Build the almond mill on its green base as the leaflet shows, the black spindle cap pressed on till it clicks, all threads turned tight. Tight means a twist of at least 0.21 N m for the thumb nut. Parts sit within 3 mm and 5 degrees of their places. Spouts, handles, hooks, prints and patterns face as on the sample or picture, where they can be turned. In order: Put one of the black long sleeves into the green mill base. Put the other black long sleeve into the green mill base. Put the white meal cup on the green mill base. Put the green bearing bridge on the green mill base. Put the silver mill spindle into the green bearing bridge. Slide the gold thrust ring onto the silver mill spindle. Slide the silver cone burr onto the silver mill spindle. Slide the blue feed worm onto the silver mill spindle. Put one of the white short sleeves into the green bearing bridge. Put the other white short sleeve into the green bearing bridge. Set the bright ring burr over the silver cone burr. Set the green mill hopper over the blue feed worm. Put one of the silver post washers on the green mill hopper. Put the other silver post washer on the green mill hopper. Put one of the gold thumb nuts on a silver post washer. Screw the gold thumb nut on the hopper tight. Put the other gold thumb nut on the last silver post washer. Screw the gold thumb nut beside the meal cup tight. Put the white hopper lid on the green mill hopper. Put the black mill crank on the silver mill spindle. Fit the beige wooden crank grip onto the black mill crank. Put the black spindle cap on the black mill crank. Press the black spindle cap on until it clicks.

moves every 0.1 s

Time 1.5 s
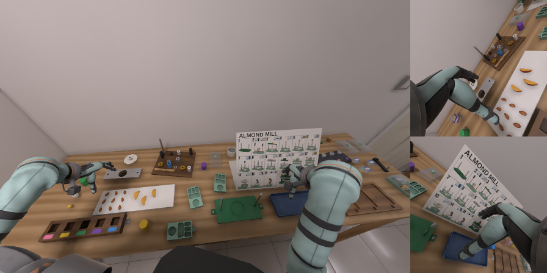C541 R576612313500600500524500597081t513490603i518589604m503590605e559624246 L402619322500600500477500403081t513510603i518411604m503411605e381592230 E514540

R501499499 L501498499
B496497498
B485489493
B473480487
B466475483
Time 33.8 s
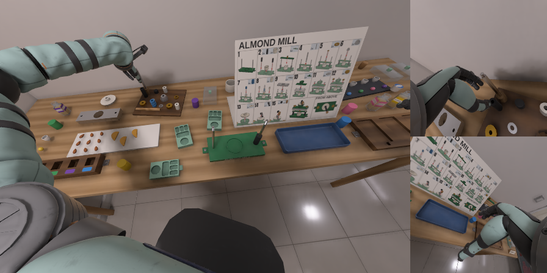C557 R600555290500600500529500596081t513490603i518589604m503590605e630521203 L419589388509598518580503440034t512484604i520437606m505438605e397532302 E517546

hold
hold
hold
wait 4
L501498499
hold
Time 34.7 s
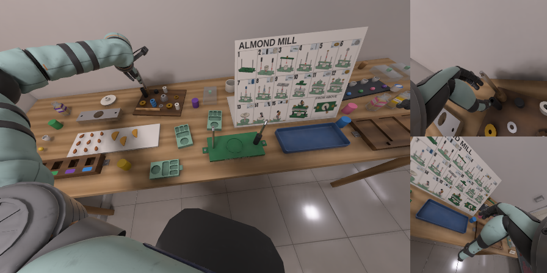C557 R600555290500600500529500596081t513490603i518589604m503590605e630521203 L419589388509598518580503440034t512484604i520437606m505438605e397532302 E517546

L501498499
hold
hold
hold
L500508498501499501500
L500518498
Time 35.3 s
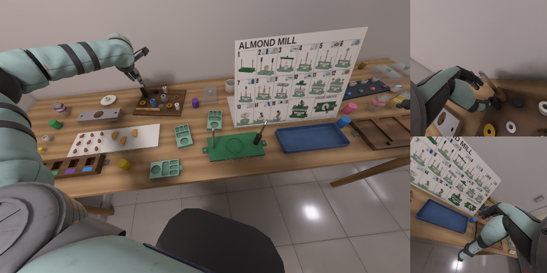C557 R600555290500600500529500596081t513490603i518589604m503590605e630521203 L420591388509598519580504441034t512484604i520437606m505438605e397533302 E517546

L500523499
L500523499t500497500i500503500m500503500
L500518499t500495500i500506500m500505500
L500511499m500505500
L500505498i500502500m500502500
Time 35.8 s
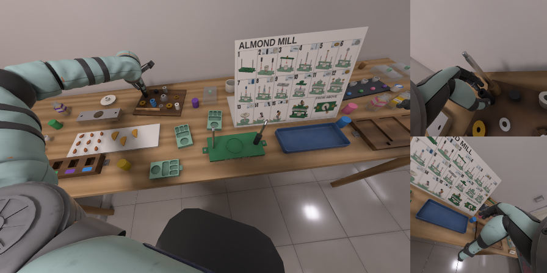C557 R600555290500600500529500596081t513490603i518589604m503590605e630521203 L420602388508598519581504441026t512480604i520442606m505442605e399537304 E517546

Lt501488497i500506498m500506498
Lt501500500i500501500m500501500
Lt501493499i500505499m500504499
Lt501487496i499509498m500507498
Lt503474489i498515495m499514494
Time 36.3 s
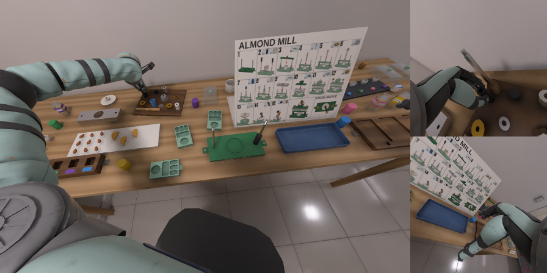C557 R600555290500600500529500596081t513490603i518589604m503590605e630521203 L420602388508598519581505441014t513473603i520446605m505447604e398538304 E517546

Lt503475489i498515495
Lt503476489i498516494m499512495
Lt502483493i499513496m500508497
Lt502485495i498512497m501506498
Lt501486495i498511496
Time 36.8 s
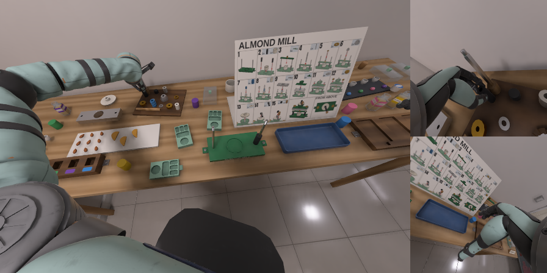C557 R600555290500600500529500596081t513490603i518589604m503590605e630521203 L420602388508598519581505441011t513471603i521447605m505449604e398537304 E517546

Lt501488496i498510497m500504498
L500497499t501490497i499508497m500503499
L500491499t501491497i499507498m500502499
L500483499t501492498
L501477499i498506498
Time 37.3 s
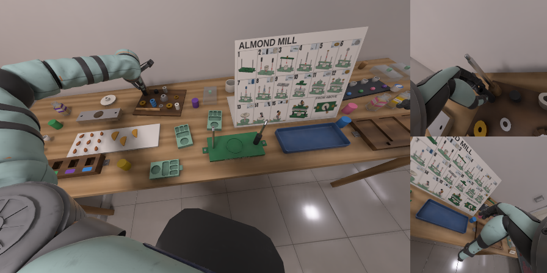C557 R600555290500600500529500596081t513490603i518589604m503590605e630521203 L420599388508598519581505441012t513473603i520447605m505449604e398536303 E517546

L500472498
L501464497500501500500t502491497
L505459495500503500500
L515467486500508500500
L525478476500514500500t501490497i499507498e491486487
